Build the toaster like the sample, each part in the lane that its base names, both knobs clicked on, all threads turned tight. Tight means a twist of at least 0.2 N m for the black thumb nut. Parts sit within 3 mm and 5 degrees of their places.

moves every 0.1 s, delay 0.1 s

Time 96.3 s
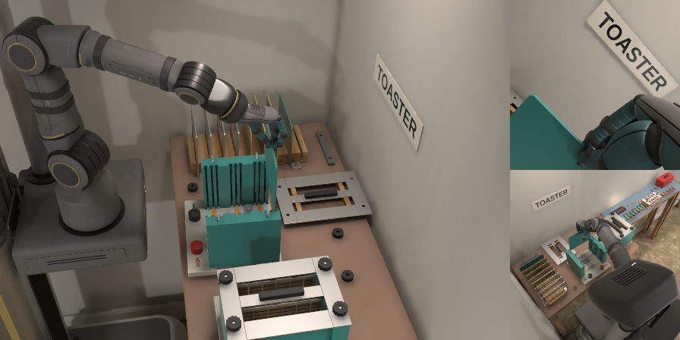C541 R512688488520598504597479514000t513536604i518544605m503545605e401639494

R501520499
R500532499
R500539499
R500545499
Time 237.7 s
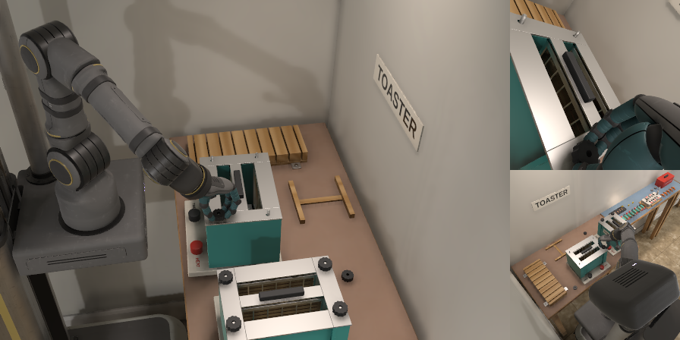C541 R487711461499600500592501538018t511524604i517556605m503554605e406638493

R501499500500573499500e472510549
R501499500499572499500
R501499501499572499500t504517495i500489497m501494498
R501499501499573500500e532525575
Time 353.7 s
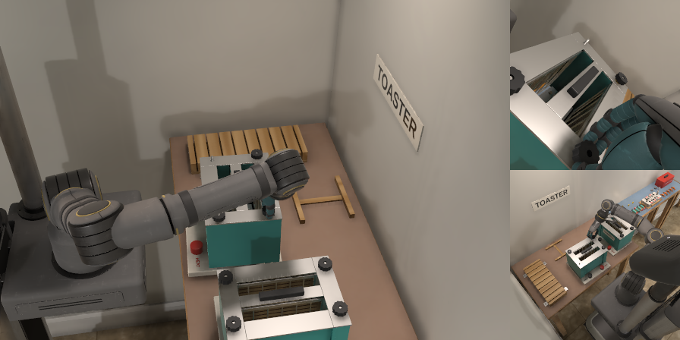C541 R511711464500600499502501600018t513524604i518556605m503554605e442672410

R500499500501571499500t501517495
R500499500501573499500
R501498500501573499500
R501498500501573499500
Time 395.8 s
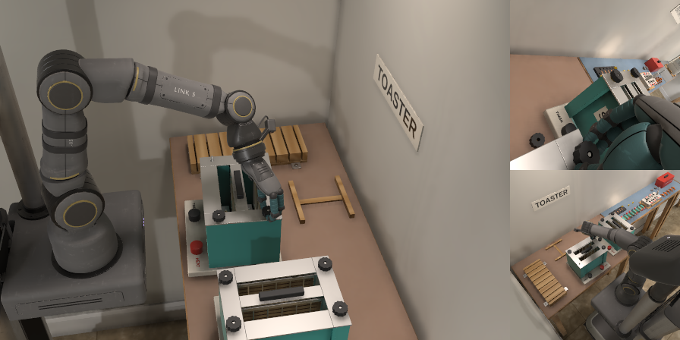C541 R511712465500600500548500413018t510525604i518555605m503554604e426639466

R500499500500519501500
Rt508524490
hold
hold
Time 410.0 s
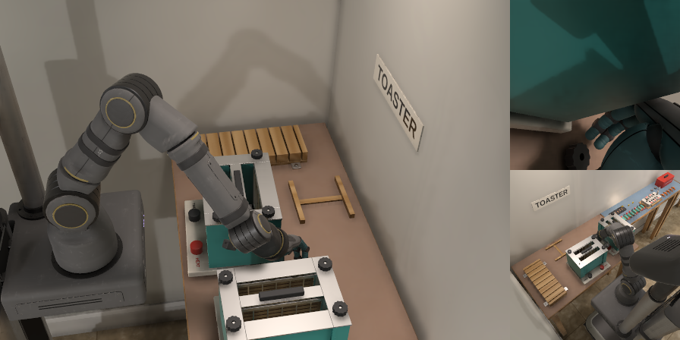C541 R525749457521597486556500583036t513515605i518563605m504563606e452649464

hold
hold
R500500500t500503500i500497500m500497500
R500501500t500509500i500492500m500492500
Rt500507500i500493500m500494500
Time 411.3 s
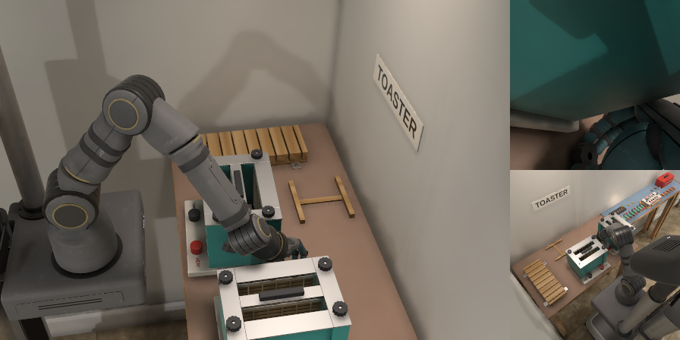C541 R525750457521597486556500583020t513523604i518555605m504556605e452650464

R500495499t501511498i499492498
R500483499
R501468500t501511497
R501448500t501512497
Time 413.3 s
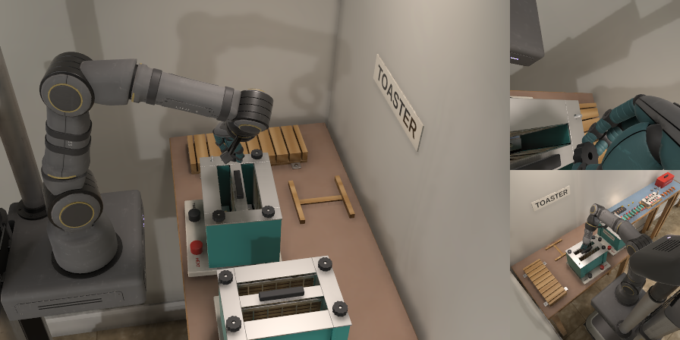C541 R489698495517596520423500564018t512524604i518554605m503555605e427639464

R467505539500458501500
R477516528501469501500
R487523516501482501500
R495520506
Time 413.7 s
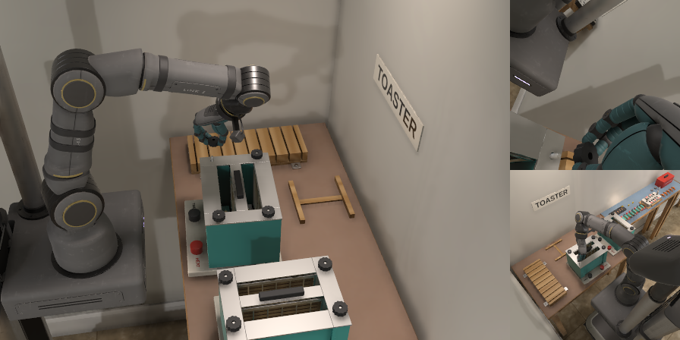C541 R480702506507597525404500528018t512524604i518554605m503555605e429640467

R499511501500498500500
hold
R500500499
hold
hold
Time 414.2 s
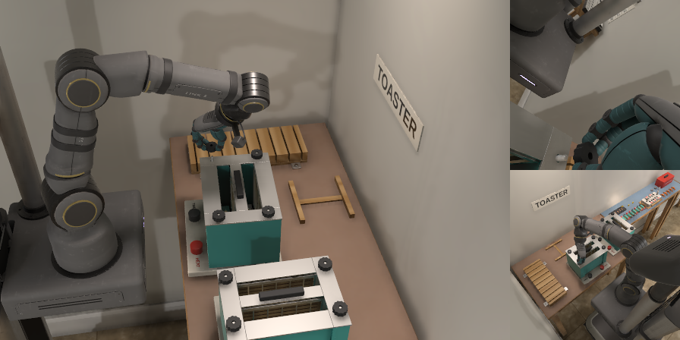C541 R479705506507597525404500527018t512524604i518554605m503555605e430640468

R502504496
R504508493500500501500
R503510494
R502507498
R500505501
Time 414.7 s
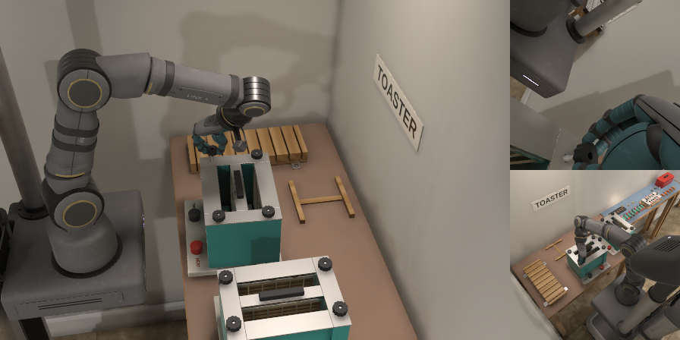C541 R480707505506597525404499527018t512524604i518554605m503555605e431640468

R499503502
R498503501
hold
R500501500
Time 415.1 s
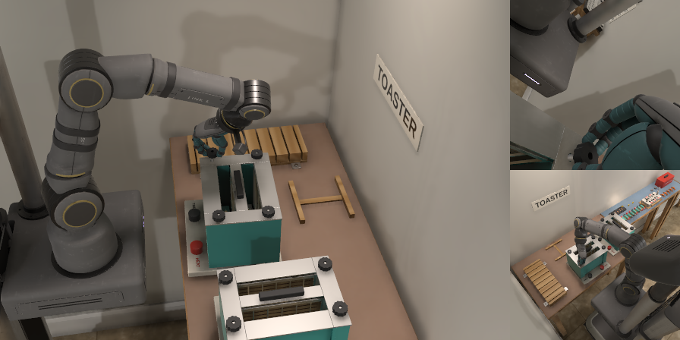C541 R479709505506597525404499527018t512524604i518554605m503555605e431640468

R502501501
R502502500
R501503500
hold
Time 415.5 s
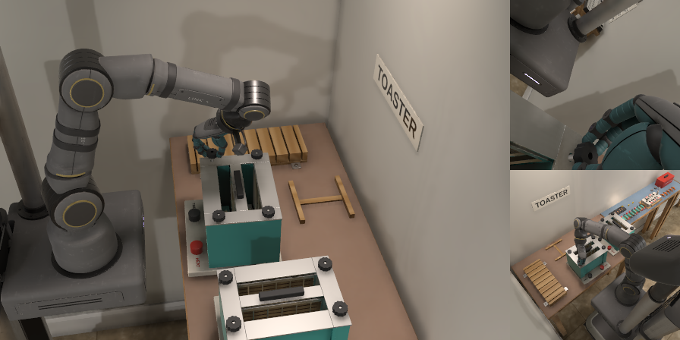C541 R480709505506597525404499526018t512524604i518554605m503555605e432641469

hold
hold
hold
Rt502516495i499488496m501494498e498500504
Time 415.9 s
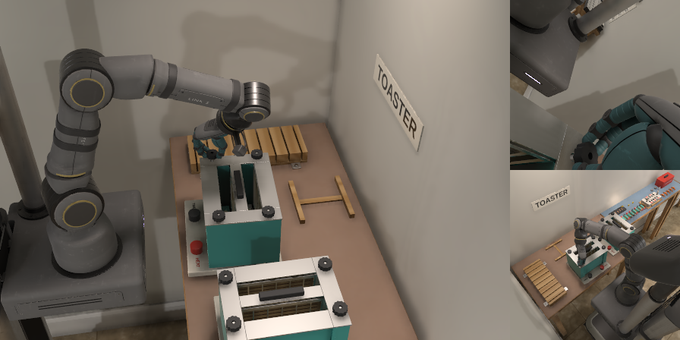C541 R480710505506597525404499527018t512524604i518554605m503555605e432641469

Rt502517495
Re497501510
Re497501512
Re496501514
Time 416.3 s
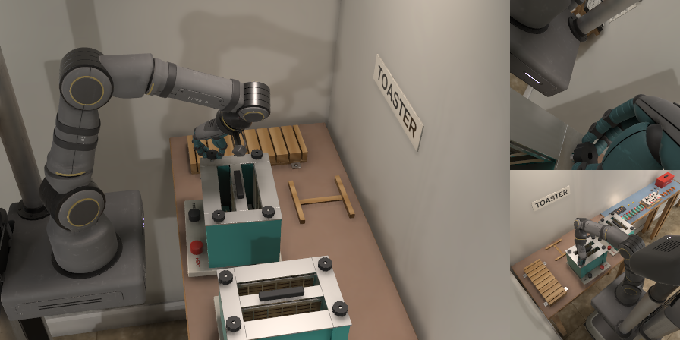C541 R480710505506597525404499527018t513524604i518554605m504555605e431641471

Re496501514
Re496502515
R500500499e496503518
Re496505521
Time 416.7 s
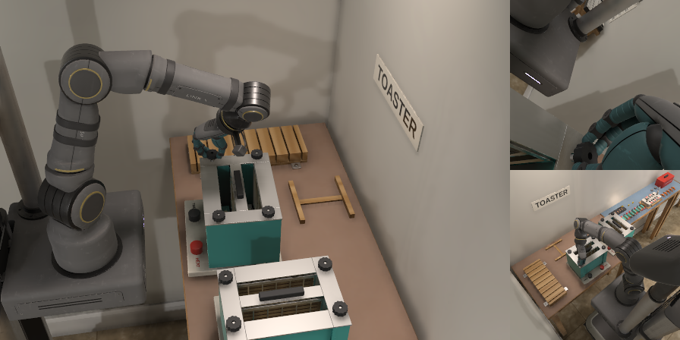C541 R479710505506597525404499527018t513524604i518554605m504555605e430641476

Re496506525
R501501499e497507523
R501503500e499504514
R501504500e501502504
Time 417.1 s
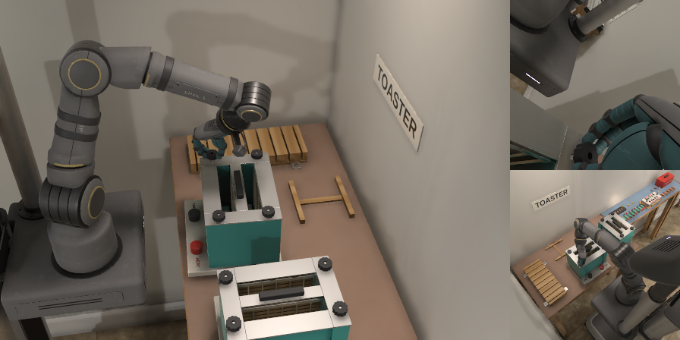C541 R479710505506597525404499527018t513524604i518554605m504555605e428643483

R501504500500501500500e501499497
R501502500500508500500e498495487
R500501500500518500500
R500501500500529500500
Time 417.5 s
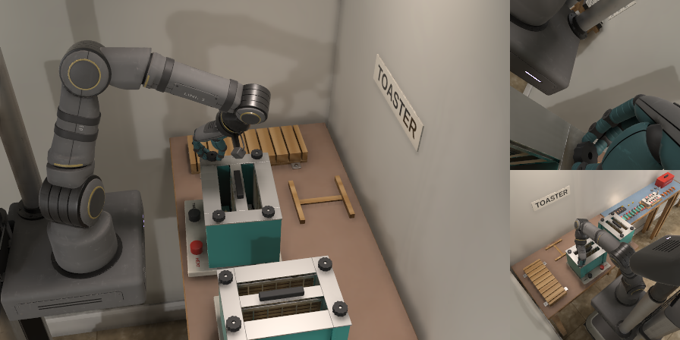C541 R479711505508597524406499534018t513524604i518554605m504555605e428642480

R499501500500538500500
R499501501500544500500
R499502501500551501500
R500501502501560501500
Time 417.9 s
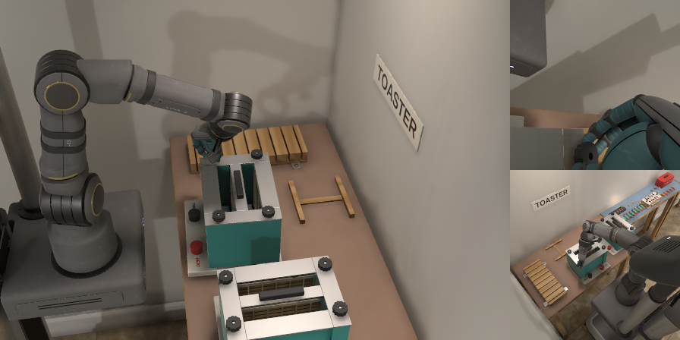C541 R479711505518597517432499573018t512524604i518554605m504555605e422639454

R500500503500568500500
R501500504500573499500
R501500504500572499500
R502500503500569499500
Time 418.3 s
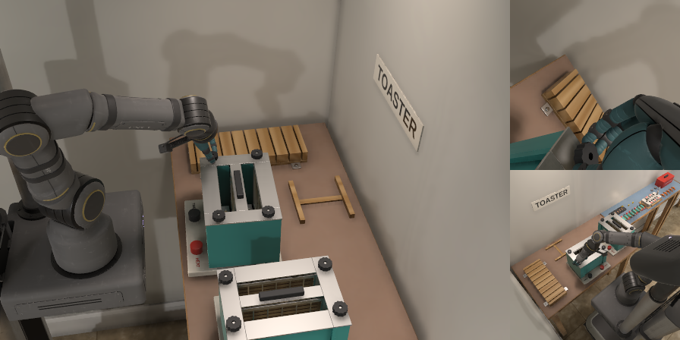C541 R479711506525597499506500600018t512524604i518554605m504555605e406643439

R503500503500565499500
R504500502501563499500
R504501502501562500500
R504501501501564500500
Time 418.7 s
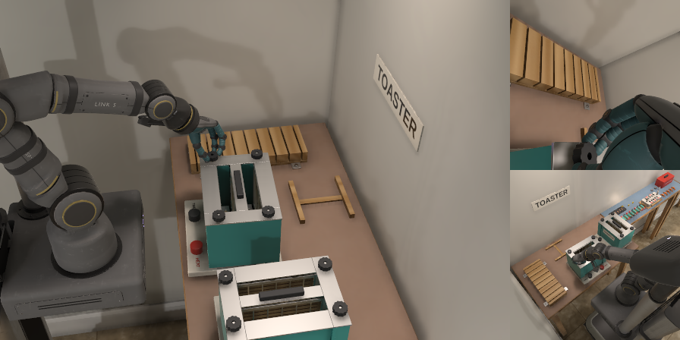C541 R479711506519597482572499569018t513524604i519554605m504555605e390643455

R504502501500568501500
R505502500500572500500e514502559
R505502500500574500500e535497550
R505501498501574499500t503517494e546497545
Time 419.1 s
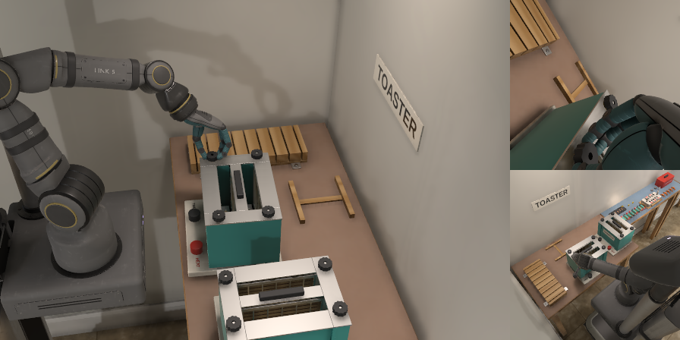C541 R480711507499596474600500496018t512524604i518554605m504555605e390645476

R505500497501573499500e544506552
R504500497501573499500
R503501496500573500500
R503501496500574501500
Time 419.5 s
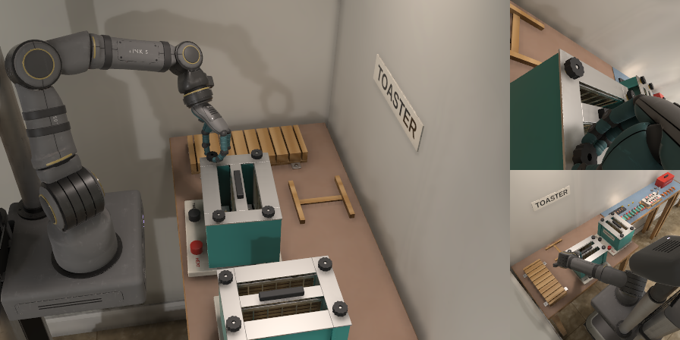C541 R480711506482597483563498422018t512523604i518553605m504554605e403649495

R502501496501574501500e551529543
R501501497501561501500e544521526
R501501498501538501500
Rt504518494
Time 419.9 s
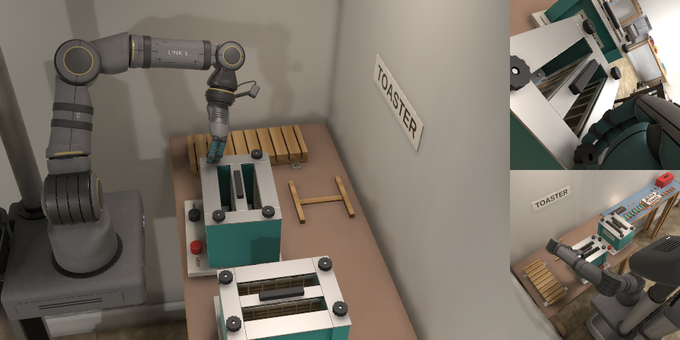C541 R480711506475597500495498400018t512523604i518553605m504554605e417657507

hold
hold
hold
R500500500501498500500t502509498i499495498m500497499
R500500500501497500500t499500500i500499500m500499500
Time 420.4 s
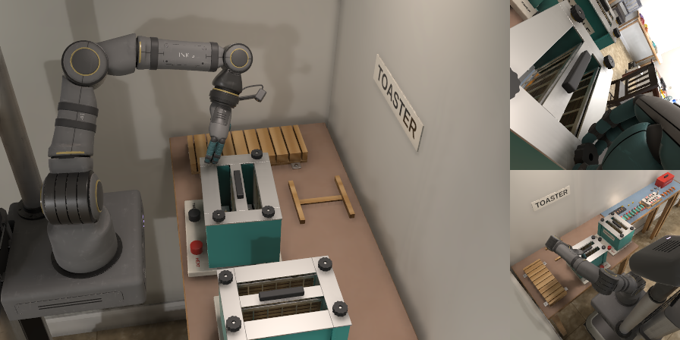C541 R480711506474597501491498400018t512523604i518553605m504554605e418657507

R500500500501493500500t500499500i500501500m500501500
R500500500501487499500t500499500i500501500m500502500
R500499501501469498500t501499500i500502500m500503500
R500498501502451497500t500498500i500503500m500503500e464477471
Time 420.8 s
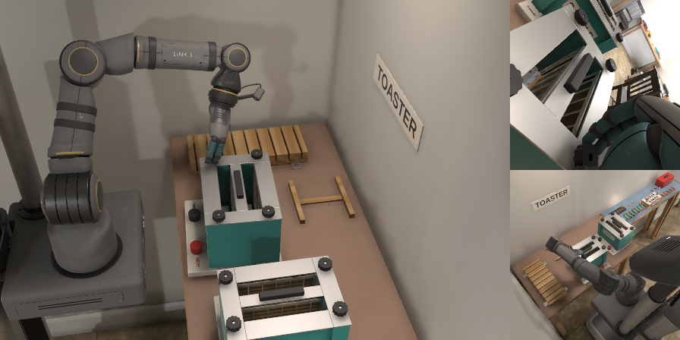C541 R480711506475597499500499400022t512521604i518555605m504556605e415656506

R499497501502437497500t500495500i500506500m500505500
R498498501502433497500t500494500
R499500501502433497500t501497500m500503500e461474439
R499501501502435498500
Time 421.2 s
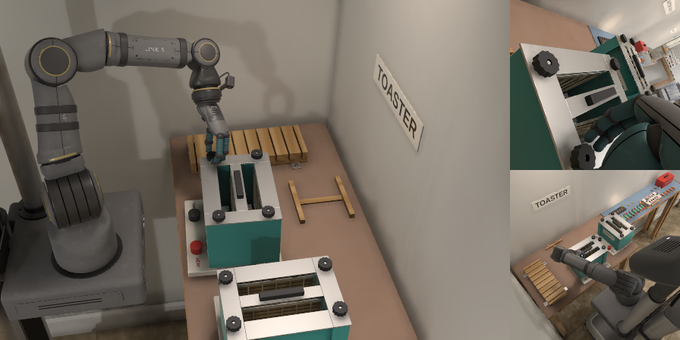C541 R480710506484598486565500424032t512516604i518561605m503561605e402646488

R499501501503435498500i499501500m500501500
R498500501504434499500
R498500500505432499500e469501448
R498499499505431500500
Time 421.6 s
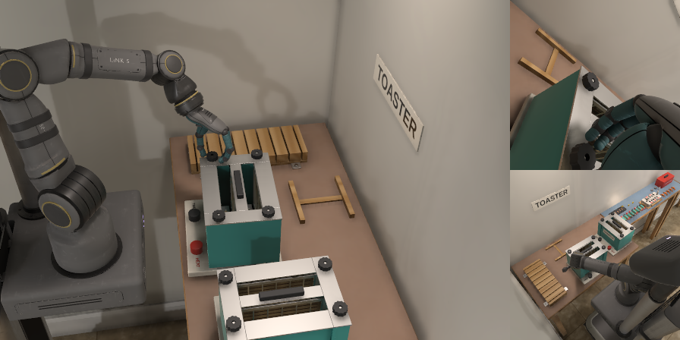C541 R480711506498599483599500490033t513516604i518562605m503562605e390644470

R500498499505432500500
R501498498504433501500
R502499498503433502500
R502500498502432502500
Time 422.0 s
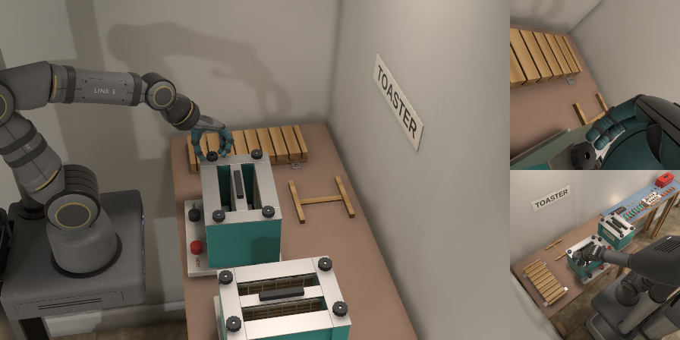C541 R479710506507599491577500564033t513516604i517562605m503562605e396642449

R502501498502431503500
R502501498502431503500
R502501498501431503500
R502500499500431503500
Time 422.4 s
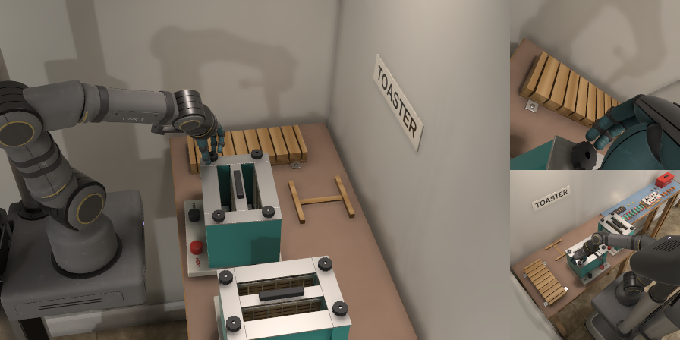C541 R479711506507600499508500600033t513516604i517562605m503562605e414640446

R502499499499431503500
R502498500499431503500e541506591
R501499500498431503500
R501502500498431503500
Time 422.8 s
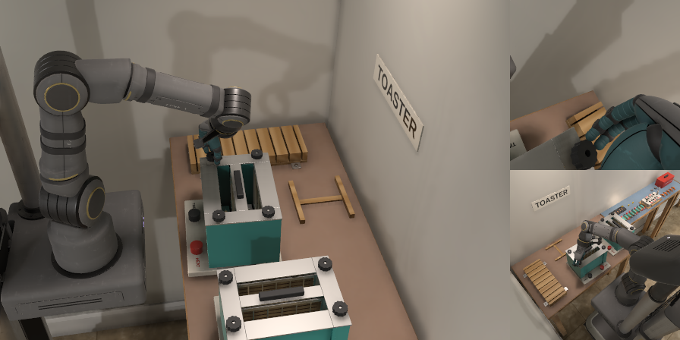C541 R480710506503600502434501575033t513516604i517562605m503562605e427640474

R500503499498447503500
R500502499499469502500
hold
hold
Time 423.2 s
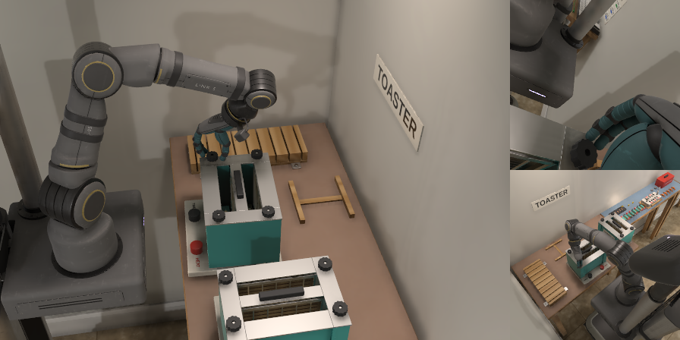C541 R480711506500600500404500528033t513516604i517562605m503562605e433644483

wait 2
R501500499500500500500
Rt500503500i500497500m500496500
R500500499500501500500t500505500i500496500m500495500
R500499499499503500500m500495500
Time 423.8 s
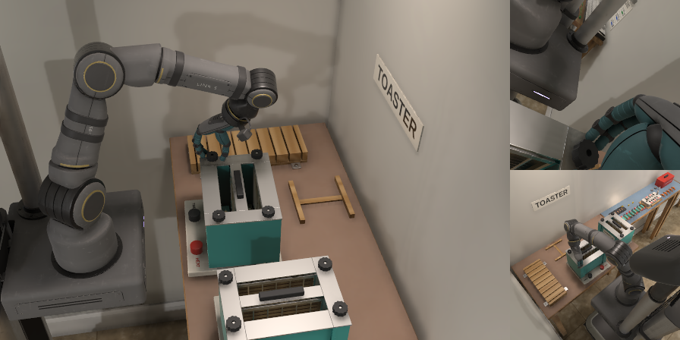C541 R480711506500600500404500527029t513518604i517560605m503559605e433644483

R500499499499504500500t500504500i500496500m500495500
R500499499500504500500t500503500i500496500m500496500
R500500499500504500500t500503500
R501500499500506500500t500501500i500501500m500499500
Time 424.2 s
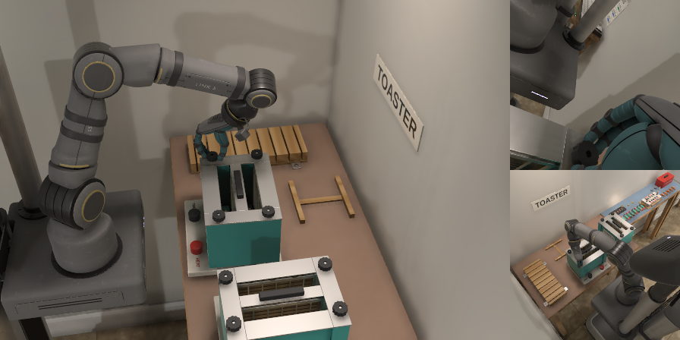C541 R480711506500600500405500531022t513521604i517556605m503555605e432644483

R501500499500510500500t500505499i500498499m500498499
R501500499500521500500t501512497i500493498m500496498e493496493
R501500499500540500500t502518494i500488496m500493497
R501499499500558500500t502517495i500489497
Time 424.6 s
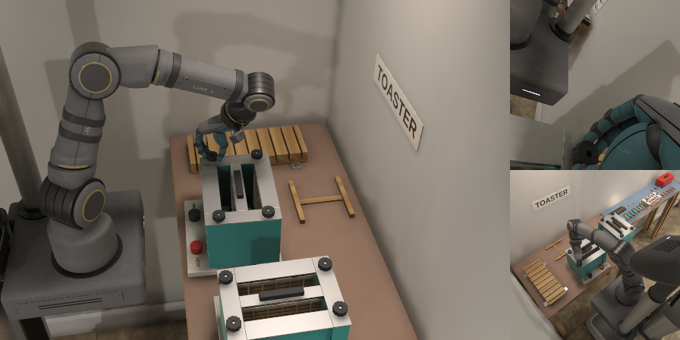C541 R480711506500600499414501551019t512524604i518556605m503554605e430643480

R500499498500569500500i499488497
R500500498501573500500
R500500499501574500500t503516495
R500500499501574500500
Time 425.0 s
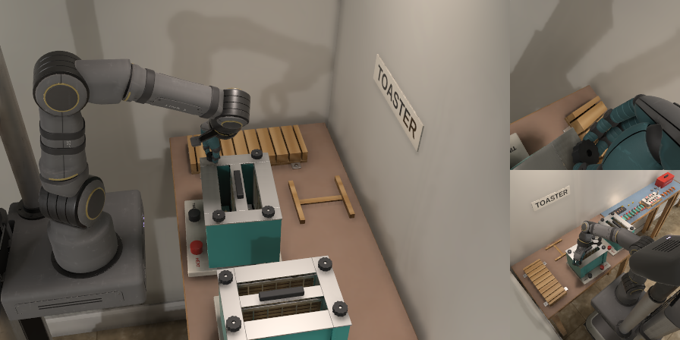C541 R480711506500600499479501598018t512524604i518556605m503554605e420639454

R500499499500575499500
R500499500500574499500
R501499500500573499500
R501499500500572499500
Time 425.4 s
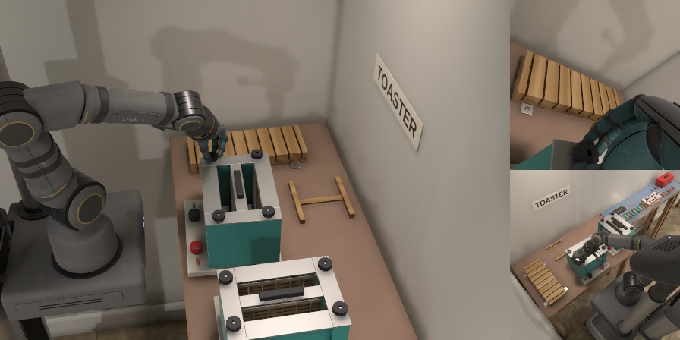C541 R479711506499600500561501579018t512524604i518556605m503554605e403642444

R501499500500571499500
R501500500500571499500
R501500500500572499500
R501500500500574500500
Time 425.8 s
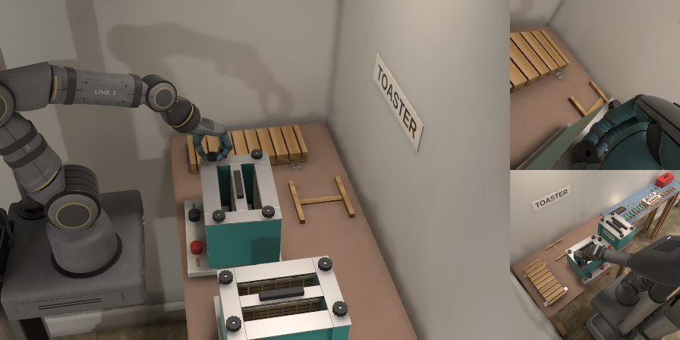C541 R479711506499600500600501509018t512524604i518556605m503553605e389643462

R501500500500575500500e516502557
R501500500500575499500
R501500500500574499500e542500547
R501499499500573499500e543506549
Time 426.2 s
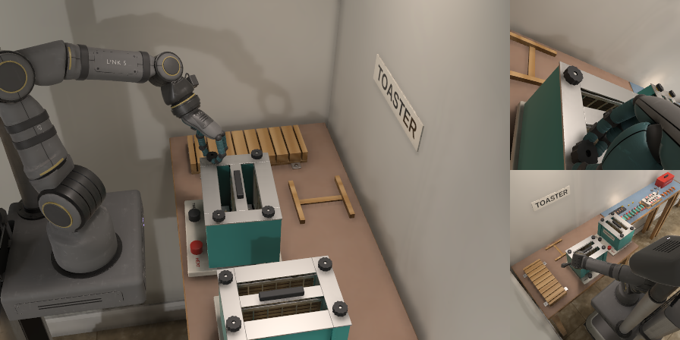C541 R479711506500600500571500430018t512524604i518555605m503553604e396644480

R501499499500573500500
R501500499500570500500
R501501500500552501500
R501501499501529501500
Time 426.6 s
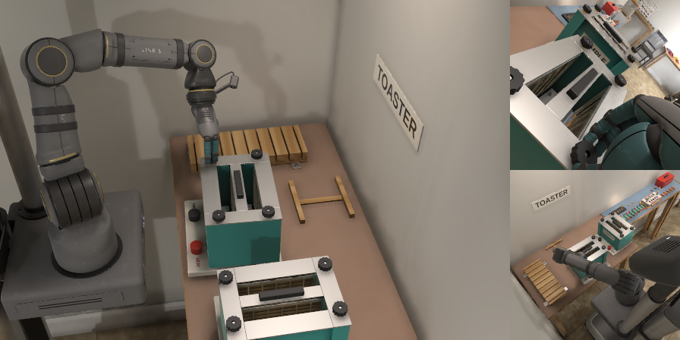C541 R479711506500600499500499400018t512524604i517555605m503553604e408650498

R501500499
Rt504517494m501496499
hold
hold
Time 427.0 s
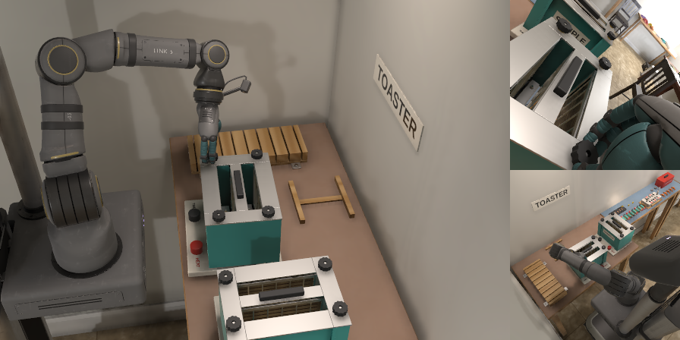C541 R479711506500600500490500400018t513524604i518555605m503553605e409651500

R501500499500498500500t502510497i500493498m500498499
R501500499500496500500t500501500i500499500m500499500
R501499499500493500500t500499500i500501500m500501500
R501499499500487500500t500498500i500501500m500502500
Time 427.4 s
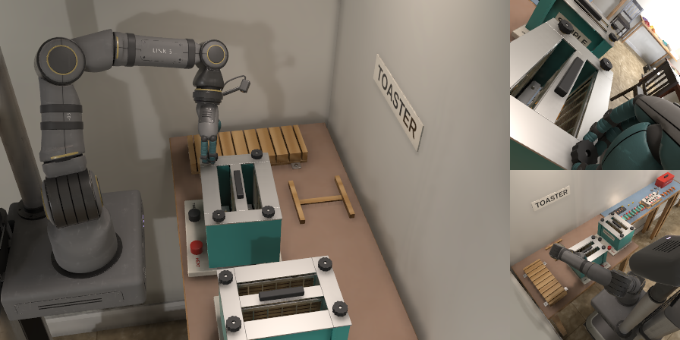C541 R479711506500600500494500400021t513522604i518556605m503554605e409651500

R501498499500469500500i500502500m500502500
R501498499500449500500t499498500i500502500m500503500
R501499499500435500500t500495500i500506500m500506500e466479447
R501500499500429500500t500496500i500504500e461487447
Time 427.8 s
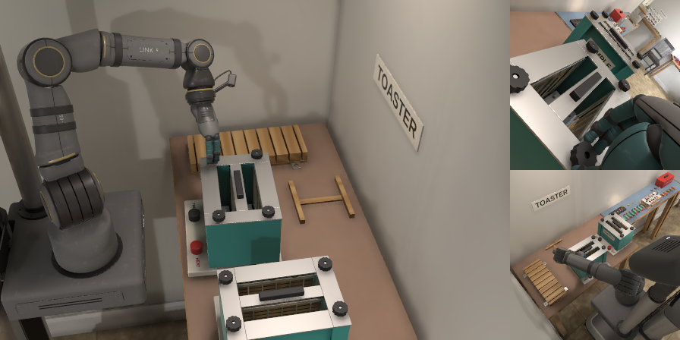C541 R480710506500600500541500409026t513520604i518560605m503558605e402645488

R500501499500427501500m500504500
R500500500500426501500m500502500
R500499500500425500500
R501499500501424499500
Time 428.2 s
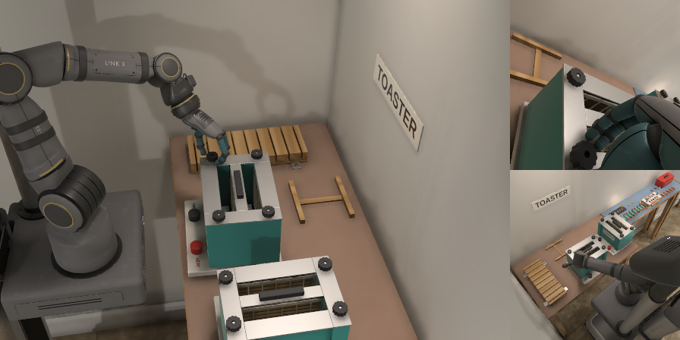C541 R479711506499600500596501472032t513517604i518562605m503562605e390644470

R501499500501425499500
R501499499501426499500
R502500499500427499500
R502500498500428500500
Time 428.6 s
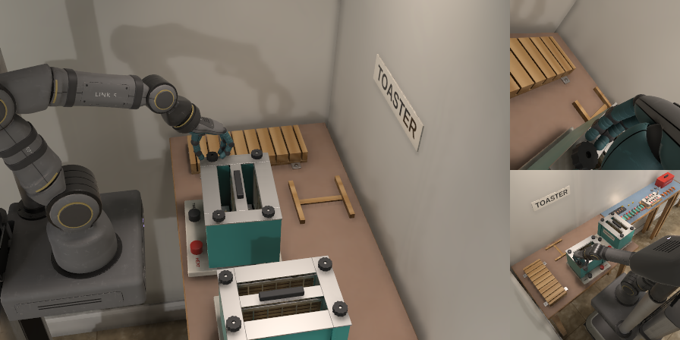C541 R479711506499600500584501555032t513517604i518562605m503562605e395642449

R503501498500427500500
R502501498500426500500
R502501499501424499500
R502500499501424499500
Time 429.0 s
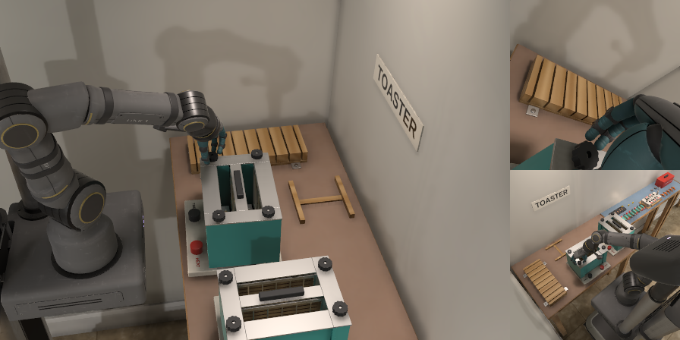C541 R479711506499600499513501599032t513517604i518562605m503562605e414641444

R502499499501423499500
R502498500501424499500e538504604
R501499501501423499500
R501502500501424501500
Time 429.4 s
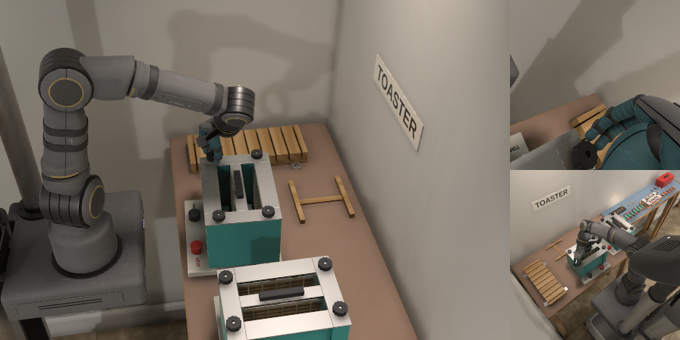C541 R480710506502600499431502573032t513517604i518562605m503562605e426640474

R501503499500439502500
R500502498500464502500
R500501498500485501500
R500500498
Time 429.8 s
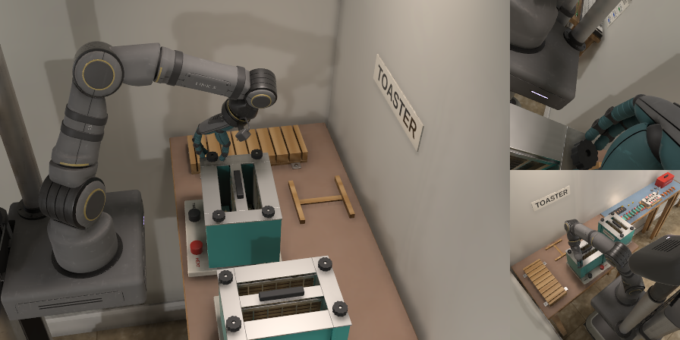C541 R480711506500600500404500527032t513517604i518562605m503562605e432645485

hold
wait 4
R500500498
hold
hold
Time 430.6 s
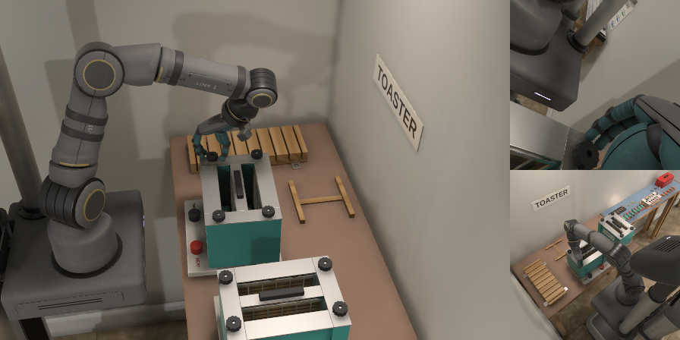C541 R480711506500600500404500526032t513517604i518562605m503562605e432645485

hold
Ri500499500
R501499500500502500500t500504500i500495500m500495500
R501499501500503500500i500494500
R501500501500504500500i500494500m500495500
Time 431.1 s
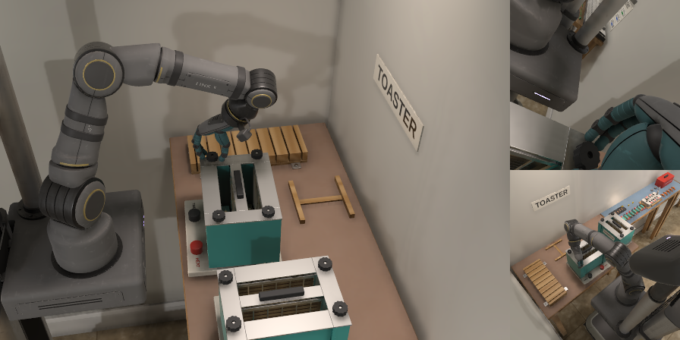C541 R480711506500600500404500528027t513520604i518558606m503559605e432645485

R501500500501503500500t500503501i500495500m500495500
R501500499501504500500t500503501i500499500
R501500499500505500500t500503500
R501500499500510500500t500503499i500495499
